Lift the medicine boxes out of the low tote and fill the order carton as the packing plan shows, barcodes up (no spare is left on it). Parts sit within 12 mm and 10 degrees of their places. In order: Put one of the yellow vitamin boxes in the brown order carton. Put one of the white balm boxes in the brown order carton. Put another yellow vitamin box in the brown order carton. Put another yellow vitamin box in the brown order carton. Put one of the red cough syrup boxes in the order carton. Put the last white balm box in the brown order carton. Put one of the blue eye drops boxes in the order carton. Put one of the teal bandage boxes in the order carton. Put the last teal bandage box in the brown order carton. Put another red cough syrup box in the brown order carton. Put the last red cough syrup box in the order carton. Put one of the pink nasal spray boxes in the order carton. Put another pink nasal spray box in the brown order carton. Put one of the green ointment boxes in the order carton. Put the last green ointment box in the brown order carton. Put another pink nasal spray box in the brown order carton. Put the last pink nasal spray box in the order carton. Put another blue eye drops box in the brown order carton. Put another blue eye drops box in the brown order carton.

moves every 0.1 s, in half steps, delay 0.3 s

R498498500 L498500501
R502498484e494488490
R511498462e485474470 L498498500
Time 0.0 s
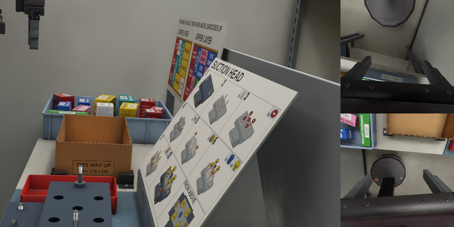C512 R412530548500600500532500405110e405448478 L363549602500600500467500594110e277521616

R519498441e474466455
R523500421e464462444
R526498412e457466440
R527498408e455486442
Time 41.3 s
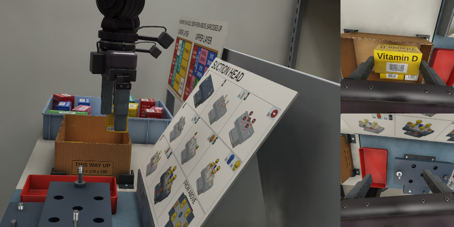C512 R479551448500600500533500406110e436464391 L473563523500600501514501401096e424465574

hold
hold
L497508500
L494522500
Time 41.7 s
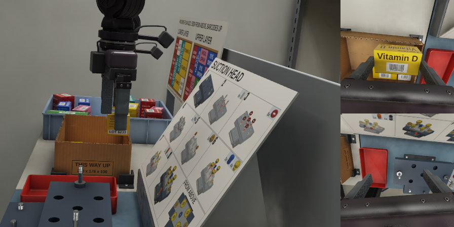C512 R479550449500600500533500406110e437464392 L473563519500600500516500401096e426466569

L496544502500502500500
L497560503
L497568503
L496568502
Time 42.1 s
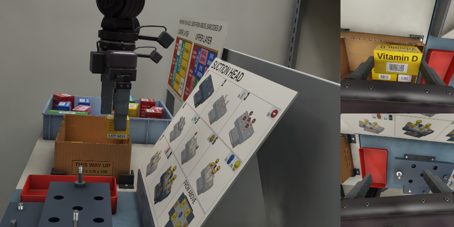C512 R479551448500600500533500406110e436464391 L473569518500600500515500401096e426470568

L499564502
L500556503
L499540502
L500526503501500498514
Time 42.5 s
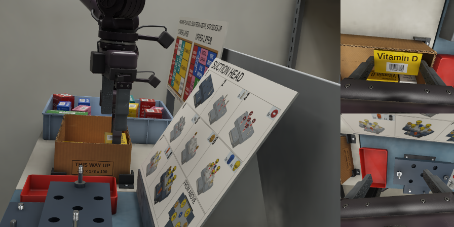C512 R479551448500600500533500406110e437464391 L473584519499600500515500401096e426479564

L499510502501500498507
hold
hold
hold
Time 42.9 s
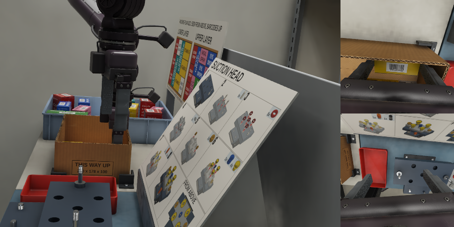C512 R479550448500600500533500406110e437464391 L474591519500600500515500401096e426483562

L497486500
L497476503
L494482513
L492494525499500502460
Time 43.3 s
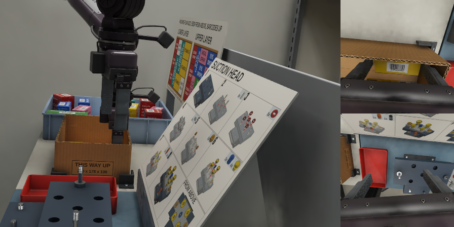C512 R479551448500600500533500406110e437464392 L474591519500600500515500401103e426484562

L490498542499500502460
L489498556500500500460
L488498563500500500469
L488498561
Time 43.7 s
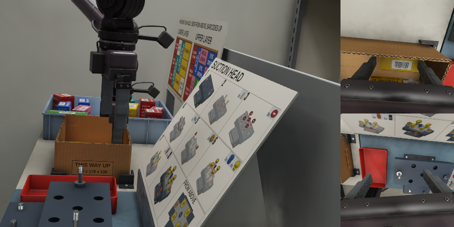C512 R479551448500600500533500406110e437464392 L473588524500600500515500401074e425481568

L489498546
L491498529
L494498513
hold
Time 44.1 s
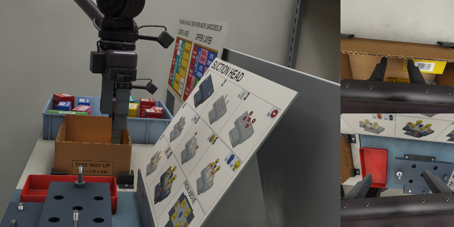C512 R479550449500600500533500406110e436464391 L471588536500600500515500401043e423479578

L499498502
L499498502500500500487
hold
hold
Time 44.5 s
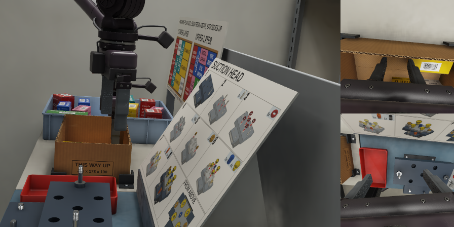C512 R479551448500600500533500406110e436464391 L471588538500600500515500401043e423479579

hold
hold
hold
L496512502
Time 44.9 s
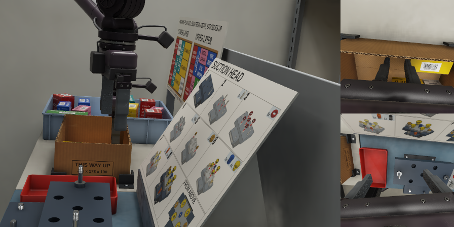C512 R479551448500600500533500406110e436464391 L471588538500600500515500401030e423479579

L496536502
L498538496
L500518484
L500502479
L500498479
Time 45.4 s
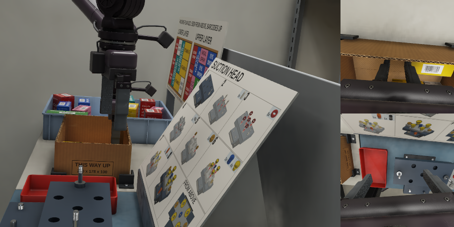C512 R479550448500600500533500406110e436464391 L471592538499600500515500401030e423481578

L500498484
L499498492
L498498496
hold
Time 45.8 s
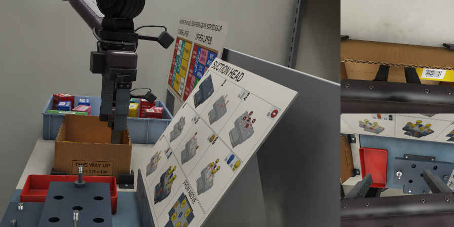C512 R479551448500600500533500406110e436464391 L472594534499600500515500401030e424484574

hold
hold
L496486505e500484500
L495470506e502478507
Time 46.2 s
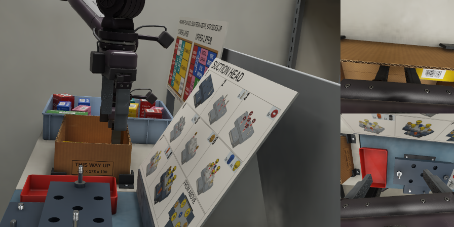C512 R479551448500600500533500406110e437464391 L472594532499600500515500401030e424484573

L496460505e499474510
L496452502e499472510
L497432503
L498420506500496500534
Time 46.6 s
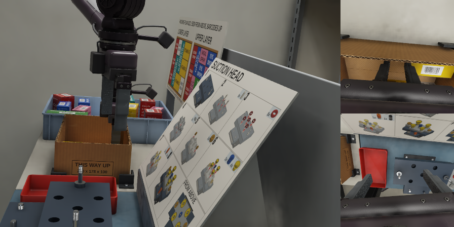C512 R479551448500600500533500406110e436464391 L472589533500600500515500401030e424479575

L497430521500484500500
L496450544500470500500
L498470561500464500500
L498484572500462500500
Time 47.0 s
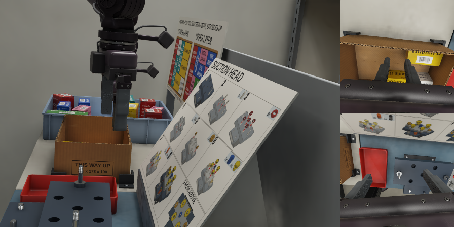C512 R479551448500600500533500406110e436464391 L472574535500600500520500402030e423471581

L499492575500462500500
L499494575500462500500
L500496574500462500500
L500496574500462500500
